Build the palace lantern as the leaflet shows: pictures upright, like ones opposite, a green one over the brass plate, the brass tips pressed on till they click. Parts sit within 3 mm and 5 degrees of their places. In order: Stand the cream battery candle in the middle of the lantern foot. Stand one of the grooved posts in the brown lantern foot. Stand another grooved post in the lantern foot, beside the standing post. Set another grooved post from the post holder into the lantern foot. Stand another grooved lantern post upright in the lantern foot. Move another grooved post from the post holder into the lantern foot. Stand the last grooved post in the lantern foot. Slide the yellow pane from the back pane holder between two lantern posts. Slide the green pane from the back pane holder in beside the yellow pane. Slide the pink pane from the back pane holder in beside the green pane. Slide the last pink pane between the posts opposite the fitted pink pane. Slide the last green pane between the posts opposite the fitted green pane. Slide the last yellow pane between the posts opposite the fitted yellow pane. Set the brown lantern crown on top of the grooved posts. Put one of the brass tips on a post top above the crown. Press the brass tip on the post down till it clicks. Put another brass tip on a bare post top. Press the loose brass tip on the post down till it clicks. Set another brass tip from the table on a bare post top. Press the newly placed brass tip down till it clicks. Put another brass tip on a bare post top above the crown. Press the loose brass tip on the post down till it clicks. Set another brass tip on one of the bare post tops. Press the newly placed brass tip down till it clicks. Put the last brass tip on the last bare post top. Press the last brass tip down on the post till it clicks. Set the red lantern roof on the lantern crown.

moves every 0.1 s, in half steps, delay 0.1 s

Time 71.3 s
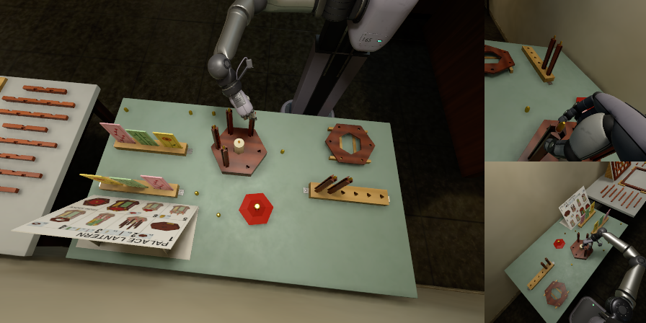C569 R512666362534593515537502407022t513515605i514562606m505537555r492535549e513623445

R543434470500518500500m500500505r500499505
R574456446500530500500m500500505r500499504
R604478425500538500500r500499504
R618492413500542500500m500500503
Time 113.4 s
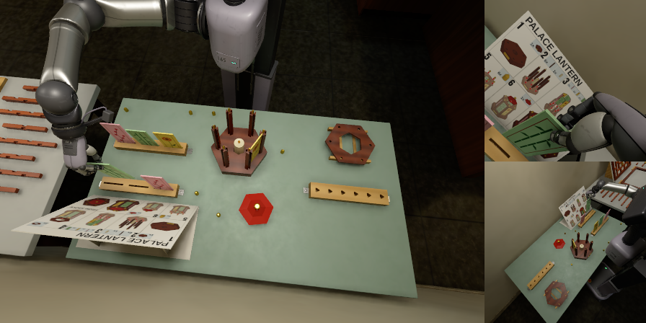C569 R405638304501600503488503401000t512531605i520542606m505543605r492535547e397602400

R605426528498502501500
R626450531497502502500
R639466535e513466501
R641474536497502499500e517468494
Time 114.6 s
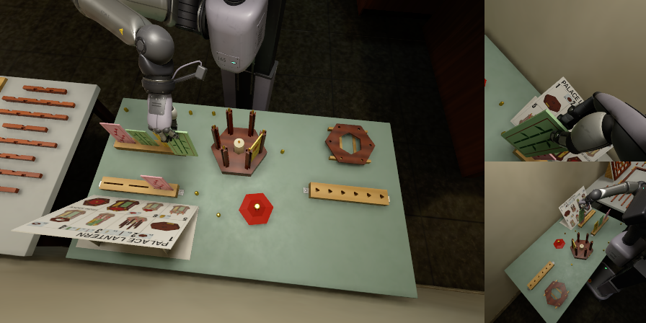C569 R468623319500600498485498401000t512531605i520542606m505543605r492536547e411583393

R643476535e582452462
R641478536498502501500e591454464
R636478535e593458467
R625486532497502499500e589466472
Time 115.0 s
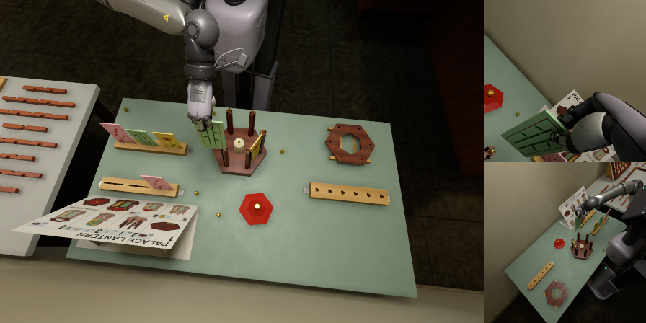C569 R487620324499600497484497401000t512531605i520542606m505543605r492536547e425575387

R593502524
R556522514497500499500
R525528506
R507526503
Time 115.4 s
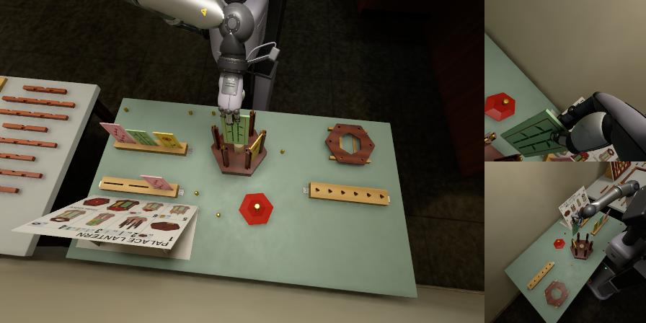C569 R499621327499600496483496402000t512531605i520542606m505543605r492536547e434573384

R503520501
R501514502
hold
hold
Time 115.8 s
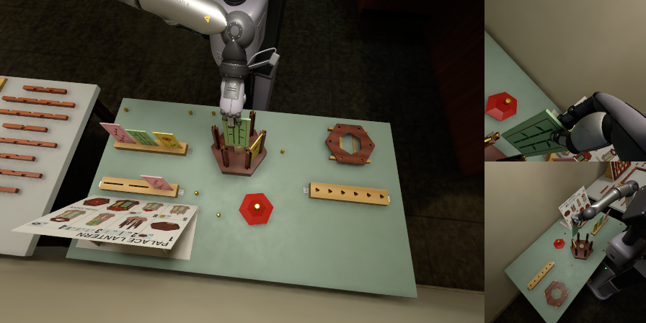C569 R499624327500600495484495401000t512531605i520542606m505543605r492536547e434573384

R500500500
hold
hold
R502502499503500501500
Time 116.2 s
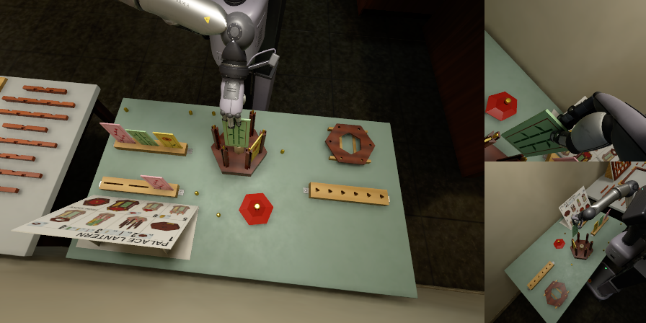C569 R499624327500600495484495401000t512531605i520542606m505543605r492536547e434573384

R501506497
R500508496504500500500
R498510494
R500516496
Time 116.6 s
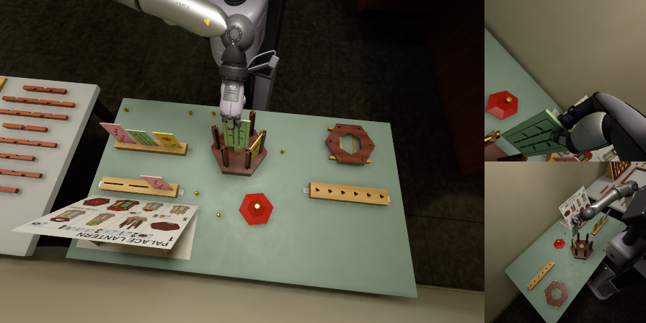C569 R499625326500600497484497401000t512531605i520542606m505543605r492536547e434574383

R501524497
R502530499e497512488
R501532502
R501528502
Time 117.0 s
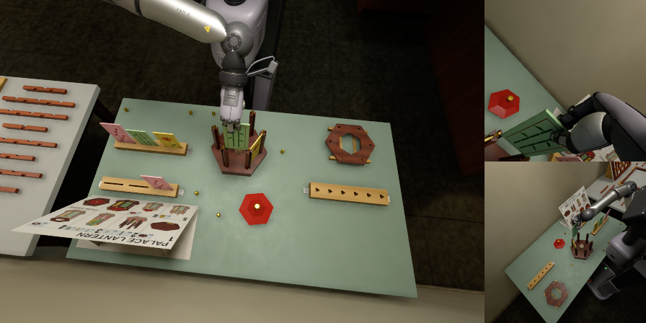C569 R499630326500600498484498401000t512531605i520542606m505543605r492536547e434575381

R501524502
hold
hold
hold
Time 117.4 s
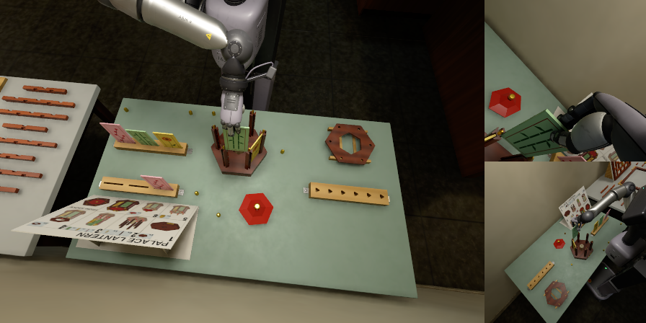C569 R499633326500600498484498401000t512531605i520542606m505543605r492536547e434576380

hold
R500500500t503513495m500497498r500501500
hold
R500508500
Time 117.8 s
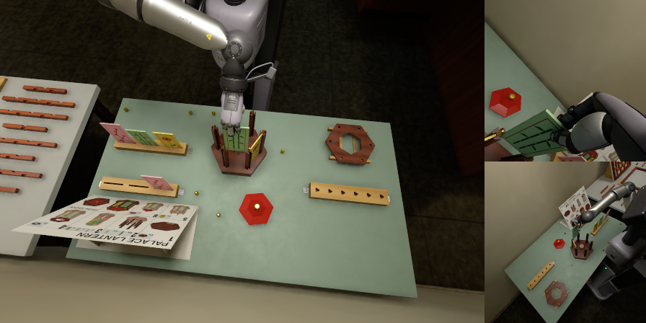C569 R499633326500600498484498401000t513531604i520543606m505544605r492536547e434576380

R501524502
R501550502
R501578502501498502500e506524475
R501598502e508532469
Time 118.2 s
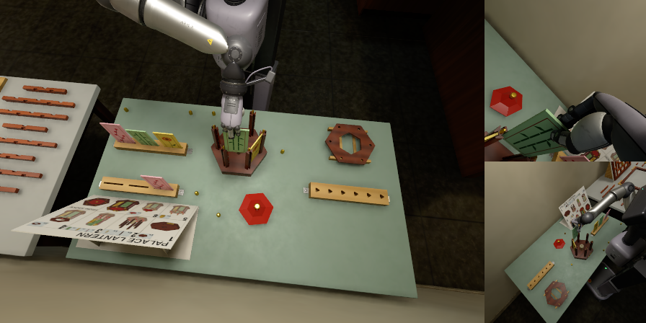C569 R498639326500600498484498401000t513531604i520543606m505544605r492537547e434577379

R501612502e511538462
R501614502e516540461
R501616502e517544460
R501606502e517544463
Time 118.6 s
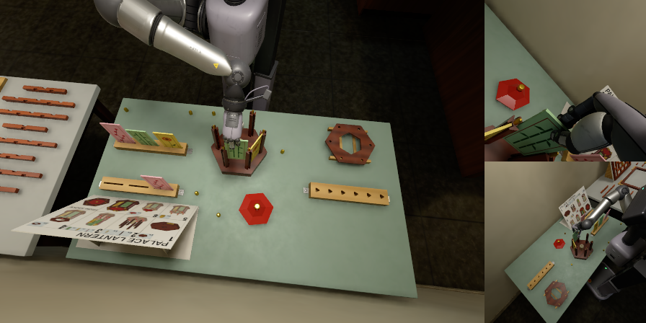C569 R498659326499600498484498401000t513531604i520543606m505544605r492537547e436583373

R501590502
R501568502
R501550502
R501532502
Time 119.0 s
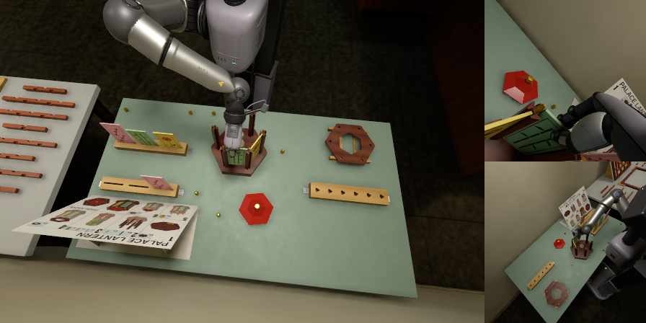C569 R498669326499600498485498401000t513531604i520543606m505544605r492537547e438589369

R501518502
hold
hold
hold
Rt501506498i499496499m500498499
